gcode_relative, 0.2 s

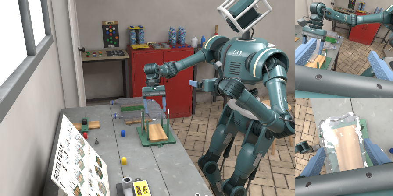R 552 14 153, 7 41 -91, 99 -17 0, 81. L 407 216 343, -1 -99 -16, -100 2 -4, 110. Base. Camera 1054 1232 728, -33 -87 -36, -93 36 -2

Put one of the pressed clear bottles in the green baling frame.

T1 G91 G1 X-1.6 Y1.0 Z-16.2 A-0.2 B-0.1 C0.0 S80.3
